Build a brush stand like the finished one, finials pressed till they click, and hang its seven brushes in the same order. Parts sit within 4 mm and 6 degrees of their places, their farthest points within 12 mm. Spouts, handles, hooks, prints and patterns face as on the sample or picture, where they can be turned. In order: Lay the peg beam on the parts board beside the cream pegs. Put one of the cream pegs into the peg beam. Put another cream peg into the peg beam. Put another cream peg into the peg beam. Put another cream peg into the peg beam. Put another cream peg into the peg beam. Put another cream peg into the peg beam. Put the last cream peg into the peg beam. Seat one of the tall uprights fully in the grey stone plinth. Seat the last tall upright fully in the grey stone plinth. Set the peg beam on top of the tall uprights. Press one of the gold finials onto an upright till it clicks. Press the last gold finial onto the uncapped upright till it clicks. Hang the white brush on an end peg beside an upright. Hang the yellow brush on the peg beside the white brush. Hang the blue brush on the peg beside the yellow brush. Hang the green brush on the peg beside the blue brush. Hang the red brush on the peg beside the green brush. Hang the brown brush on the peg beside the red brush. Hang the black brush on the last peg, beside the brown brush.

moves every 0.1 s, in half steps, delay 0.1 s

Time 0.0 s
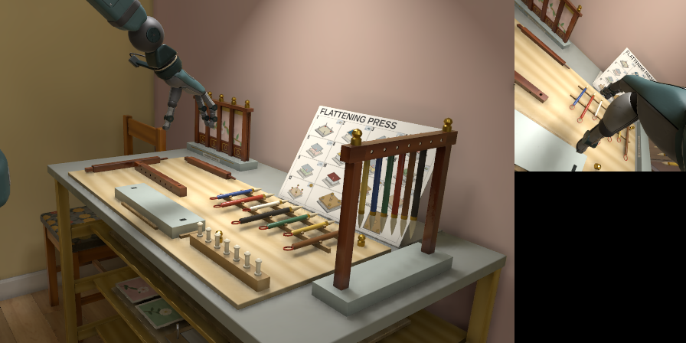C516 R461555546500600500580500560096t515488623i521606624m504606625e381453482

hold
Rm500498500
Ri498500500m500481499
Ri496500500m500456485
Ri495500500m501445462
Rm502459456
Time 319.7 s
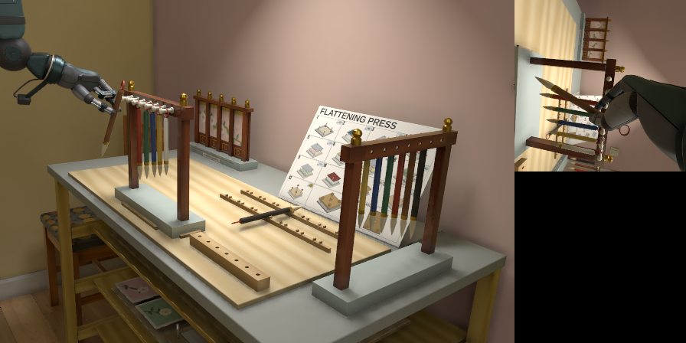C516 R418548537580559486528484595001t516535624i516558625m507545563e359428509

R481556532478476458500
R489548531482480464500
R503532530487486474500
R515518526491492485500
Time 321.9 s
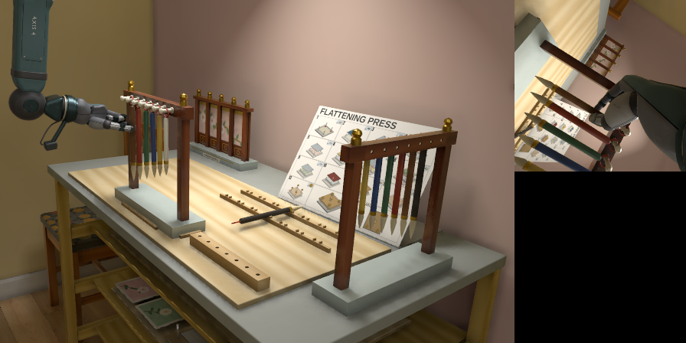C516 R425560552597524495505500600001t516535624i516558625m507545563e374455526

hold
hold
R498502500
Rt501508498i501493498
R500504500t500503499i500498499
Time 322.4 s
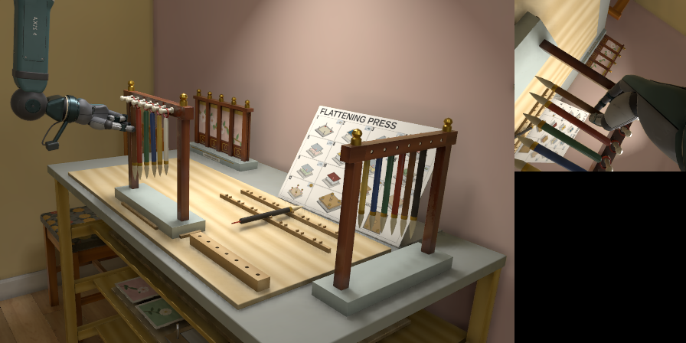C516 R425560552597524495505499600001t516535624i516558625m507545563e374455526

Rt500499500i500501500
R500502500t500497500i500503500
Rt500497500
hold
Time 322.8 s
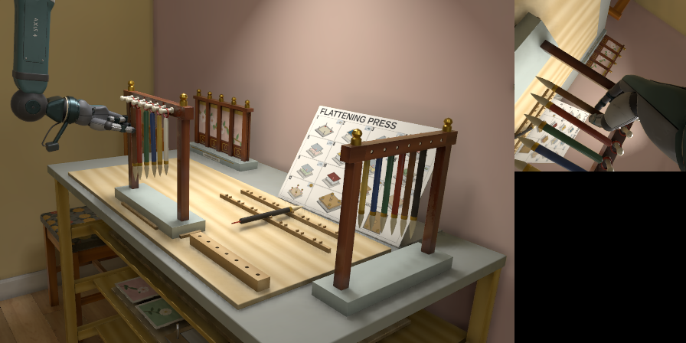C516 R425561552597524495505499600004t516533624i516560625m507545563e374455526

Rt500498500i500502500m500499503
Ri499502500m500500504
Rt499498500m500497506
Ri499501500m500499507
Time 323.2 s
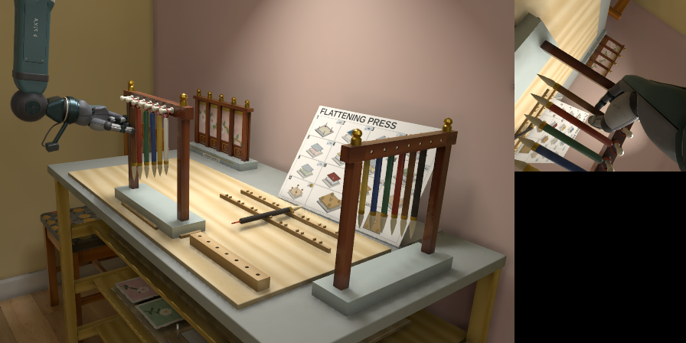C516 R425561552597524495505499600008t516531624i516563625m507544565e374456526

Rm500500504
Rm500501504
hold
R494500499500498498500
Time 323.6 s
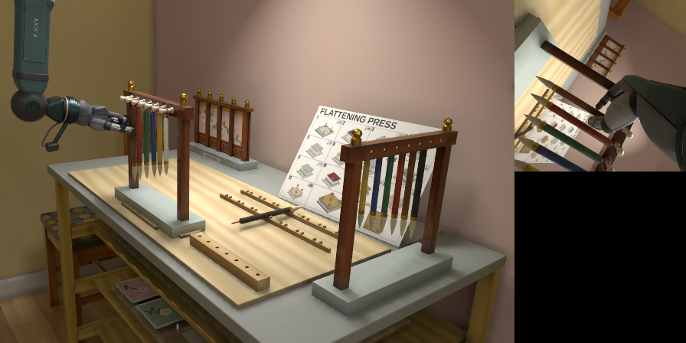C516 R425561552597524495505500600009t515530624i515564625m507543571e374456526

R480500500m499500502
R462494498502496504500
R449478489506500519500
R448462479513506533500
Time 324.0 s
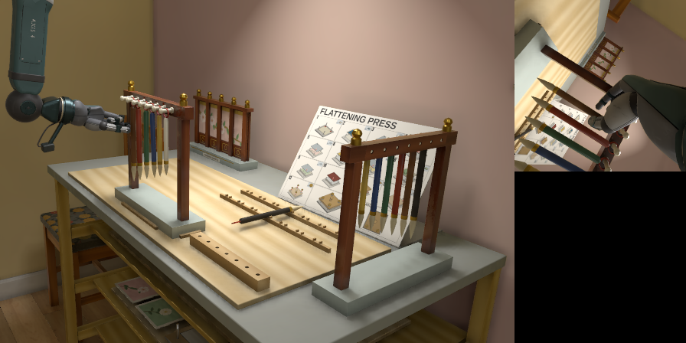C516 R421560552597525497503499600009t515529624i515564625m506543574e374455527

R467448468520516544500
R490438463523524551500
R504434462525530553500
R512436465525534551500
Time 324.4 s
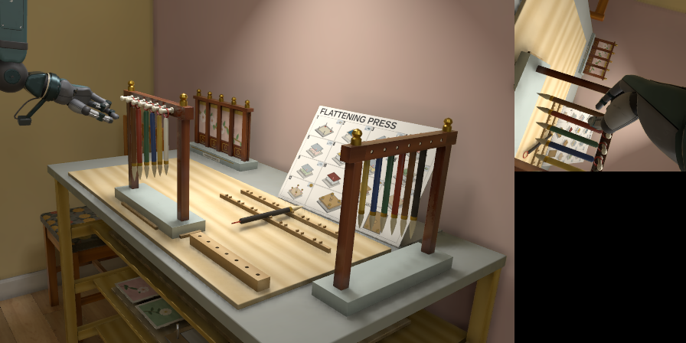C516 R413552546585552493514489598009t515529624i515564625m506543574e363436518

R519436468525536549500
R527436471525538549500
R533438475525540547500
R536442478524542545500
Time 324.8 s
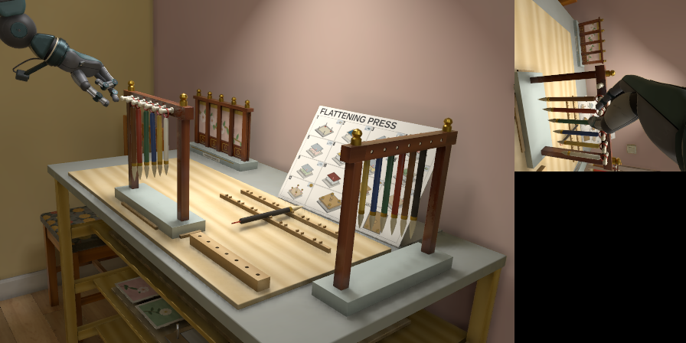C516 R416540540559580487543482588009t515529624i515564625m506543574e346419503

R540448480524544543500
R540456482524544541500
R538468486521542534500
R531480487517536530500
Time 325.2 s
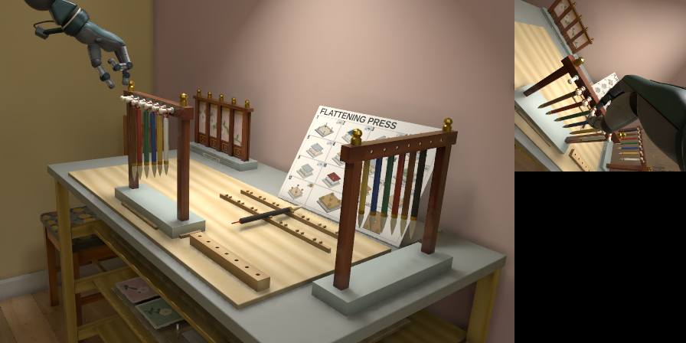C516 R422529536528595489573486567009t515529624i515564625m506543574e338414495

R525490489512528521500
R517498492509518515500
R511500495505512509500
R506500497
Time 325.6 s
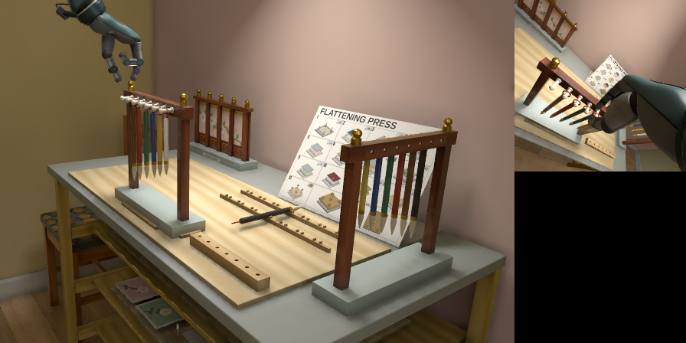C516 R427527534509599495587494549009t515529624i515564625m506543574e340415494

R504500498502502502500
hold
R500502498500500500500
hold
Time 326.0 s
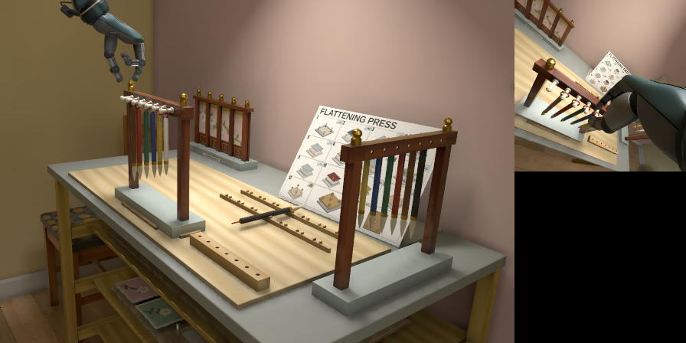C516 R428527534507600496589496546009t515529624i515564625m506543574e341415495

hold
hold
B502500500
B510500500
B523500500
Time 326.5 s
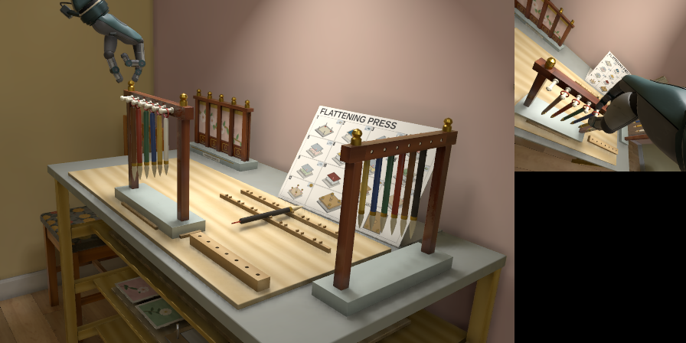C516 R428527534507600496588495546009t515529624i515564625m506543574e341415495

B537500500
B549500500
B558500500
B562500501
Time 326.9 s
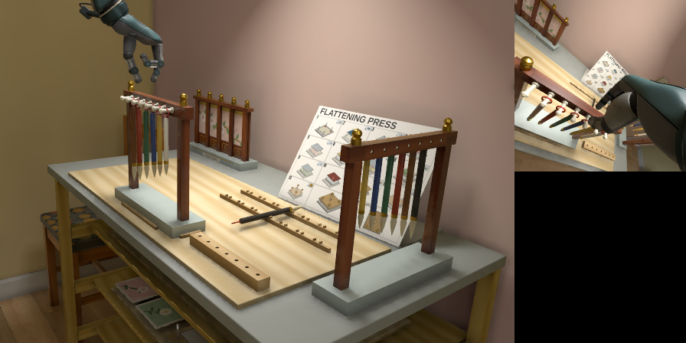C516 R441527535508600496588495547009t515529624i515564625m506543574e355415495

B563500501
B561500501
B554500500
R498498500 B544500500
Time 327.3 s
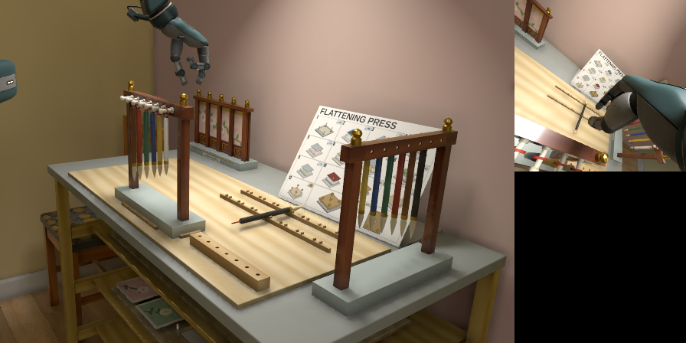C516 R467527536507600496588495547009t515529624i515564625m506543574e380415496

B531500500
B516500500
hold
hold
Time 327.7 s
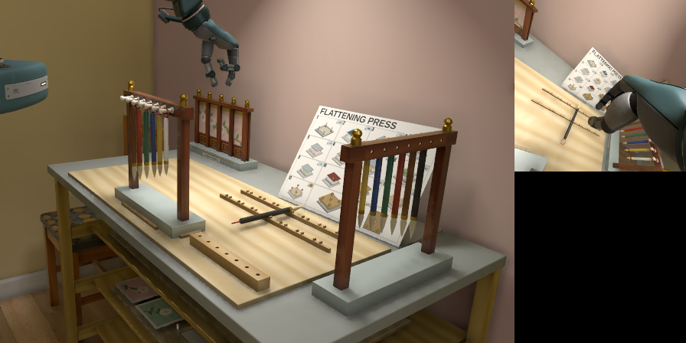C516 R482527537507600496588496547009t515529624i515564625m506543574e394415497

Ri501500500
hold
hold
Ri499500500
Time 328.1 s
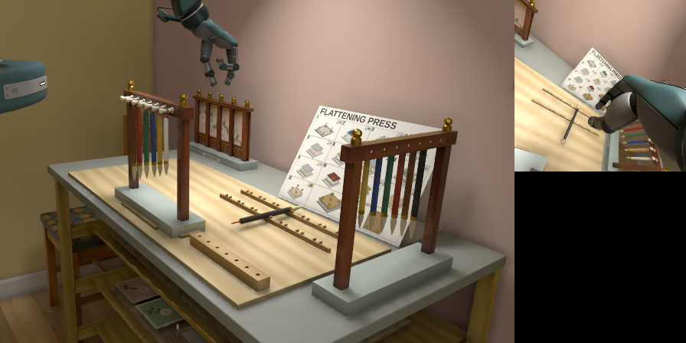C516 R481527537507600496588495547009t515529624i516564625m506543574e394415497

hold
hold
R502502500
R506512499504506504500
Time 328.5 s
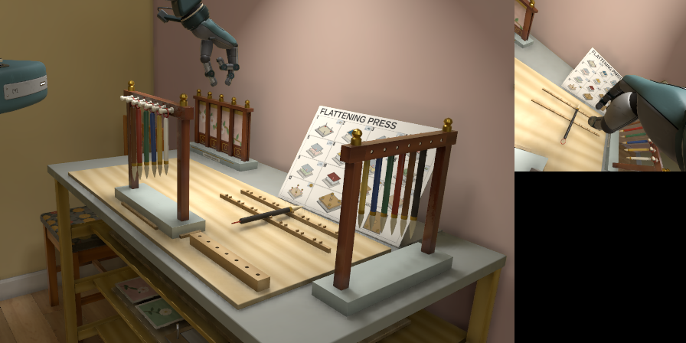C516 R481527537507600496588495547009t515529624i515564625m506543574e394415497

R513524495505514511500
R523546490510526519500
R531566487514538524500
R540582486517546528500
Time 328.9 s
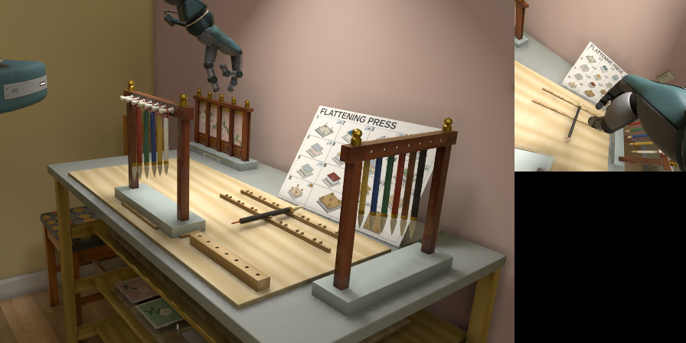C516 R483532536500600499593500538009t515529624i515564625m506543574e400417499

R542588484517550530500
R542590484515552530500
R542590482515554530500
R542590480513554529500
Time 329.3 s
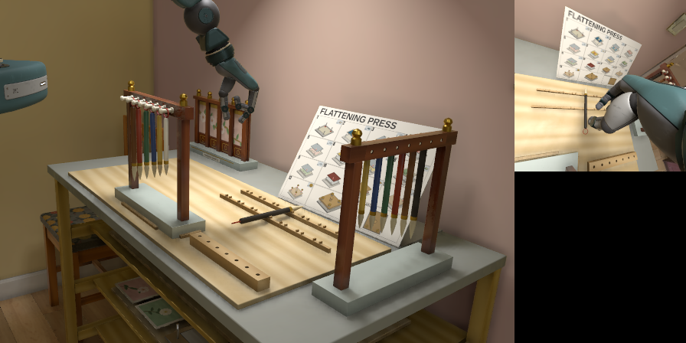C516 R490549534481597515598519505009t515529624i515564625m506543574e416428502

R540592480511554527500
R540592480509556527500
R538592482507556527500
R538594482506556525500
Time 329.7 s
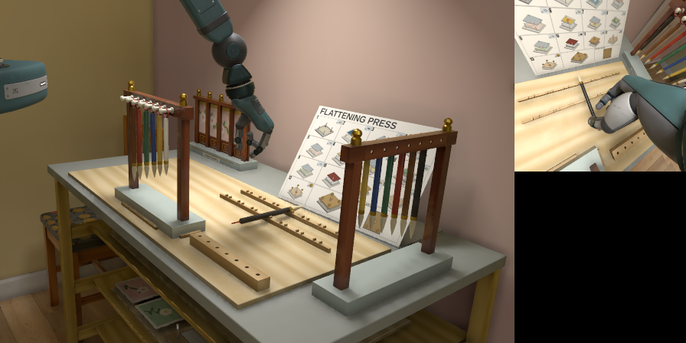C516 R498568532470590533587540470009t515529624i515564625m506543574e432444504

R538594482504556522500
R534590485502550520500
R527582487500542518500
R519568492501528512500
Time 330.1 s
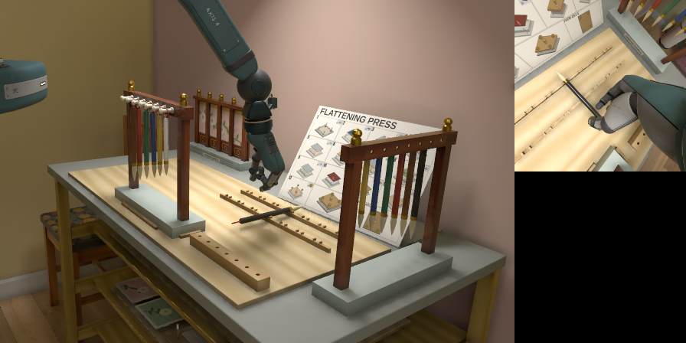C516 R506587529470583547561555443009t515529624i515564625m506543574e443464504

R511554495499516506500
R504534498500508502500
R502520498
R500510500
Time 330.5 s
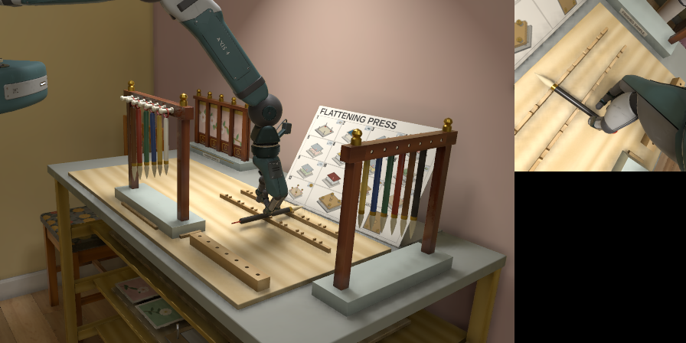C516 R509599528472581551548558434009t515529624i515564625m506543574e447476504

R500504500
hold
hold
R498514502500498498500
R497528506
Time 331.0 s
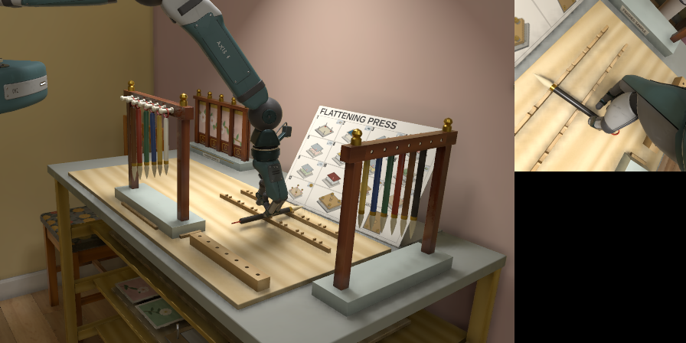C516 R509600528472581551548558434009t515529624i515564625m506543574e447477504

R495530510500498500500
R495520510500498500500
R495510508
R498506504t500504500i500496500
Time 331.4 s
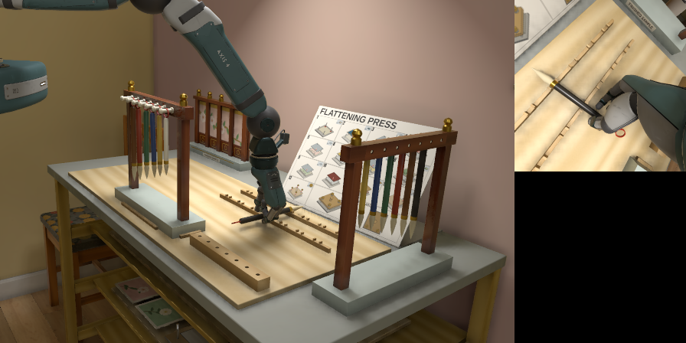C516 R508606530472581551549558435009t515529624i515564625m506543574e448481505

R500504502
Ri500495500
Rt500503500i501495500
R500500500t500503500i501495500
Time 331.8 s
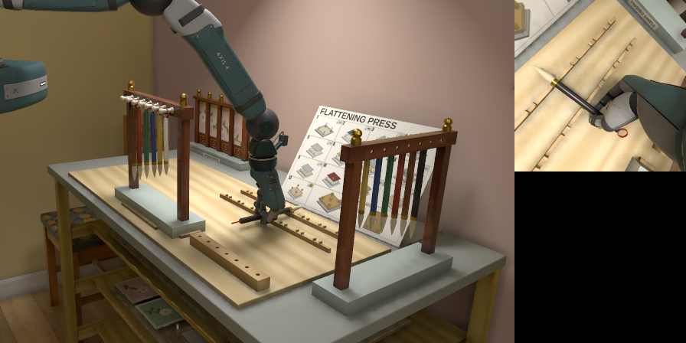C516 R508607530472581551550558435004t515533624i515561625m506543574e448482506

Rt500501500i500498499
Rt501505498i501494497m500500499
Rt501510497i501490496m501500497
Rt501511496
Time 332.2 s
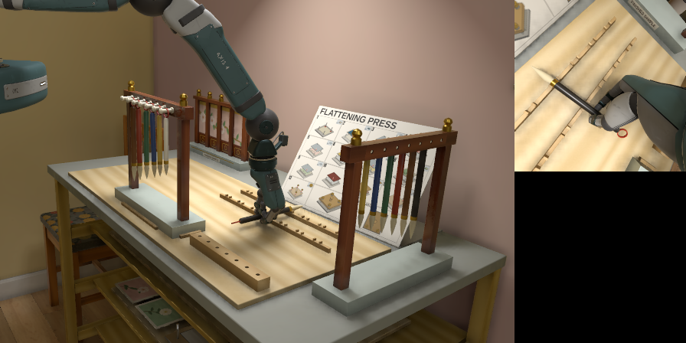C516 R508607530472581551550558435003t515533624i516558625m506543574e448482506

R498498500t501511497m500500497
R498486500i502490497m500500497
R500470496500498500500m500500497
R502446484m500500497
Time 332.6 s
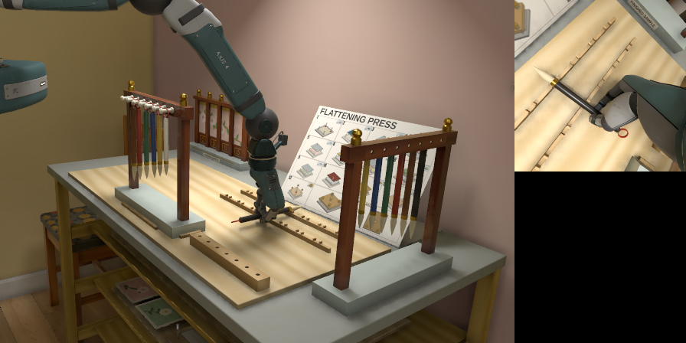C516 R508606530472581551550558435001t515534624i516558625m506543570e447481506

R501432466500494498500
R501434434498490496500m500500497
R499450409499484492500
R498466405497480492500m500500497
